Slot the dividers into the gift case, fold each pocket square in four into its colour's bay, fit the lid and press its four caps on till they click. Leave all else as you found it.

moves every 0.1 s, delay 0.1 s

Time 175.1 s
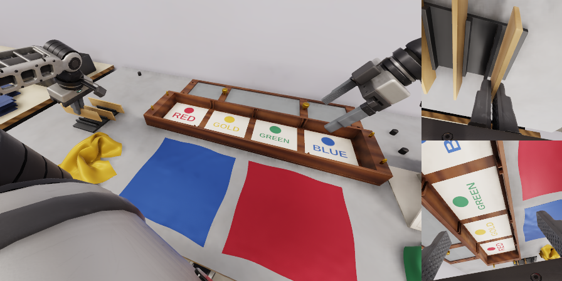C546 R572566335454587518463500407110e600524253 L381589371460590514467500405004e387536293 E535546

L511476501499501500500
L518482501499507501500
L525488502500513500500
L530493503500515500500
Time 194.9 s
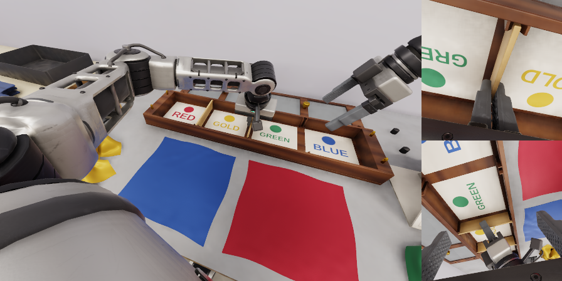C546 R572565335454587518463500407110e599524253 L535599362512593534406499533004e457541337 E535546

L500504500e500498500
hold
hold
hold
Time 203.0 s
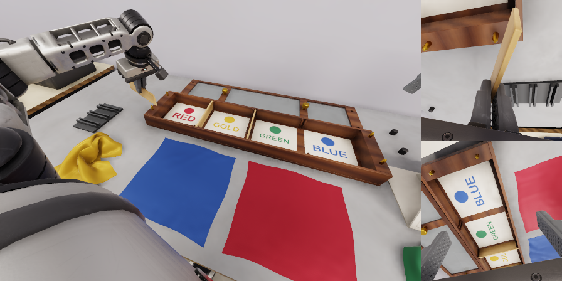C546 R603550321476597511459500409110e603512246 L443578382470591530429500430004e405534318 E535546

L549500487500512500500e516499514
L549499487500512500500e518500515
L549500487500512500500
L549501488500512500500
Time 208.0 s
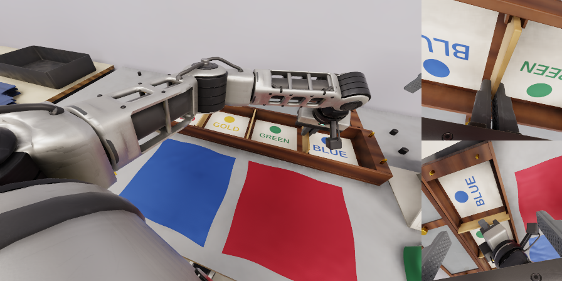C546 R603550321476597511459500409110e603512246 L577597348514591540406500533004e497544324 E535546

L500508500
L500505500
L500503500
L500503500
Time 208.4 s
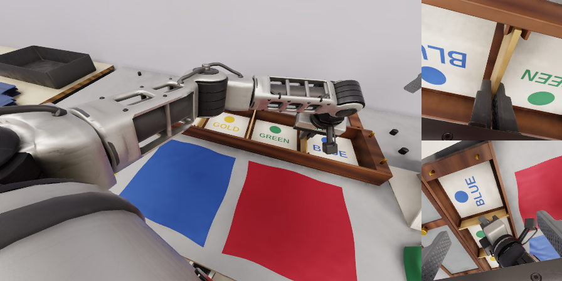C546 R603550321476597511459500409110e603512246 L577600348514591540406500533004e497545324 E535546

L500502500
L500502500
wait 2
L500501500500500500524
L500500500
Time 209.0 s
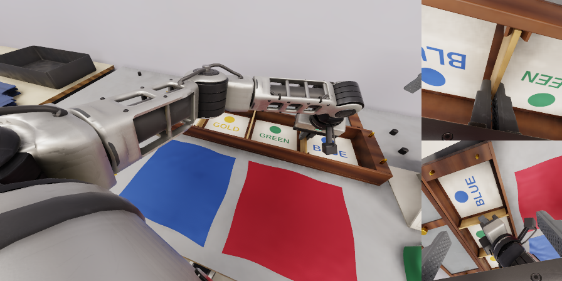C546 R603550321476597511459500409110e603512246 L577600348514591540406500533004e497546324 E535546

hold
L500497500
L500487500
L500476500
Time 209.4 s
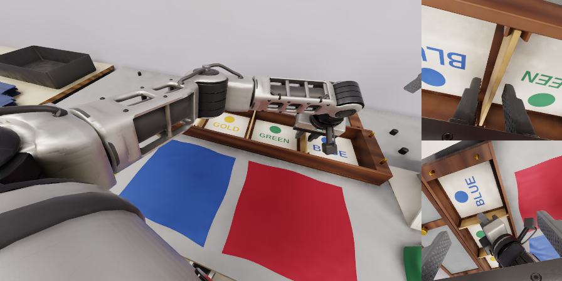C546 R603550321476597511459500409110e603512246 L577599348514591540406500533028e497544324 E535546

L500471500
L500470500e501483502
L500470500e499481502
L500473500
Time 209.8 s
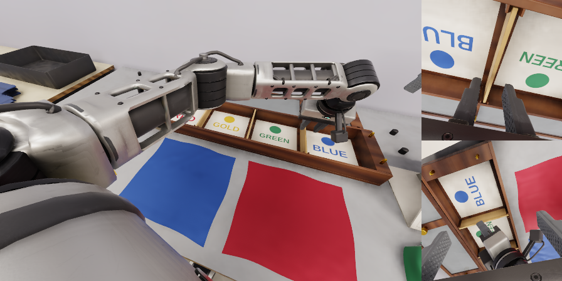C546 R603550321476597511459500409110e603512246 L577586348514591540406500533028e496538325 E535546

L500484500
hold
hold
L500500500 B499500500
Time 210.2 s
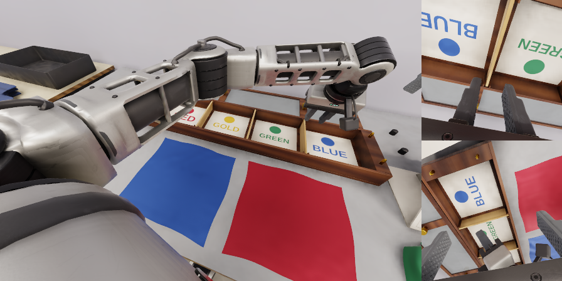C546 R603550321476597511459500409110e603512246 L577581348514591540406500533028e497536325 E535546

B490500500
B476500501
B466500501
B465500500
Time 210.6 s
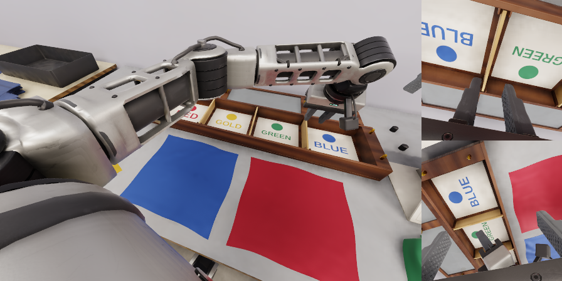C546 R603550321476597511459500409110e603512246 L577581348514591540406500533028e497536325 E535546

B476500500
hold
hold
hold
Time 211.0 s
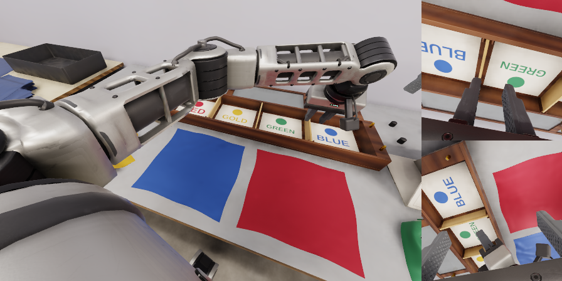C546 R603550321476597511459500409110e603512245 L577581348514591540406500533028e497536325 E535546

hold
hold
hold
R496507492500500499495 L492502491499507502500
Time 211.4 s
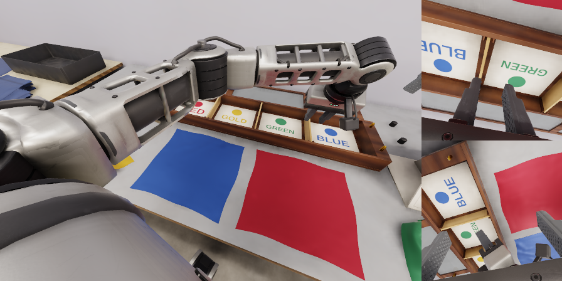C546 R603550321476597511459500409110e603512246 L576581348514591540406500533028e497536325 E535546

R491513484499499498489 L484504481498513504500
R489516480499499498500 L481506478498515504500
R489516481499499498495 L481506478498516504503
R490516481499499498500 L481506479498516505500
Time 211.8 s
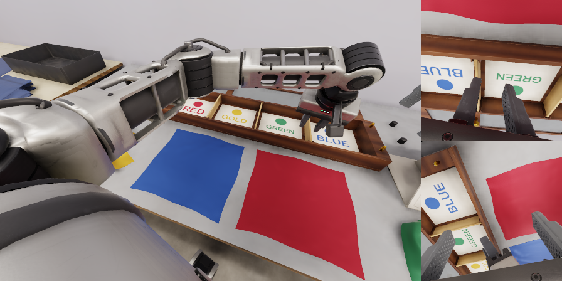C546 R599556313479597509460500408094e610514237 L569583339517592534415496553031e488538330 E535546

R489516481499499498494 L481505478498515505500
R490516481499499497500e508501483 L481506478497515505500e484500505
R490515481499499498495e507499484 L482506478497515505500
R489515481499499498500e507503486 L481505479498515505500
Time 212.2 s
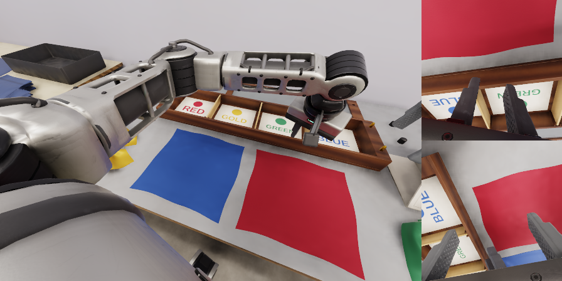C546 R594563305483598508461501408083e614515229 L561585329518595527431493572031e481538333 E535546

R489516481498499498495e506504487 L481505479498515505503
R490516481498499498500 L481506479498515504500
R490515481499500498494 L481506478497516504500
R489516481499500498500 L481505478497516505500
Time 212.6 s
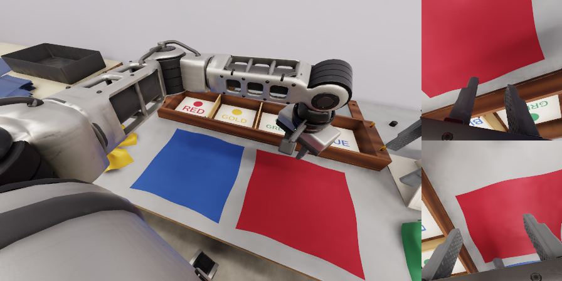C546 R590570296487599506462500408072e617517223 L552588319517597519450491586034e476539335 E535546

R489516481499499498495 L481505478498515505500
R490516481499499497500 L481506478498515505500
R490516481499499497494 L480506478498515505503
R490516481498499498500 L480505479498515505500
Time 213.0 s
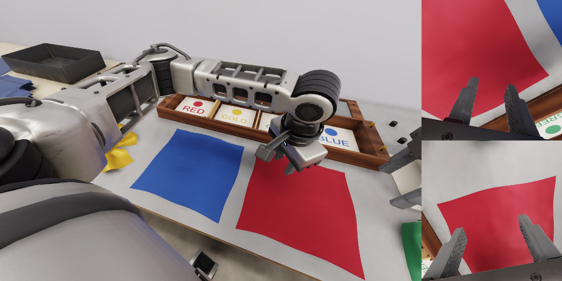C546 R585577288491599505463501407061e618519219 L544590310514598513472491596034e472541335 E535546

R489516481498499498495 L480505479498515505500
R489515481499499498500e502501493 L481505479498515504500e494498502
R490515481499499498495e502500493 L481505478497516504500e496499501
R490515481499499498500 L480505479497516505500
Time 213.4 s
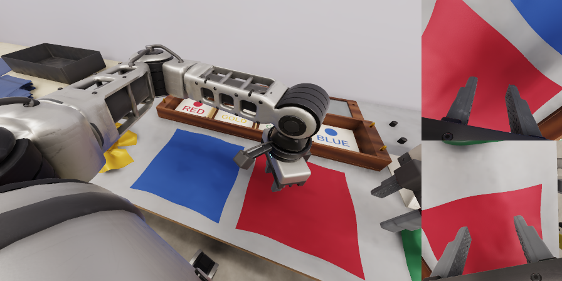C546 R581584279494600503464500407051e619520216 L535592300510599507497493600037e469541336 E535546

R489516481499499498494 L480505479498515505500
R489516481499499497500 L480505479498515505503
R490516481499499497495 L480505478498515505500
R490516481499499498500 L480505479498515504500
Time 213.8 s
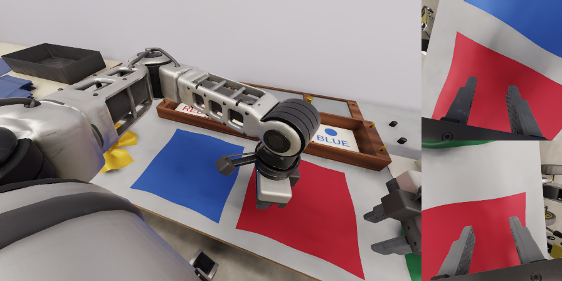C546 R576592271498600501466500406040e620523214 L526594291504600502520497598040e469542336 E535546

R490514483499500498500 L482505480498514504500
R494509490499500499500 L489503488498509503500
L496501496
hold
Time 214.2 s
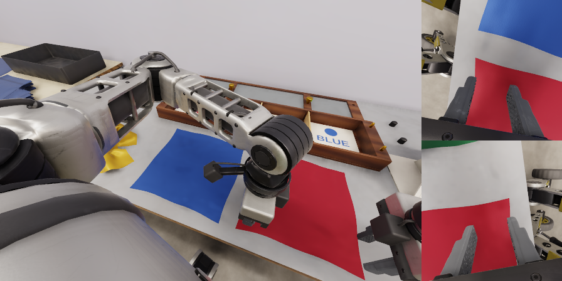C546 R573596266500600500466500406040e620525213 L521596285500600500534500594040e469544335 E535546

R500499500
hold
hold
E492503
E468511
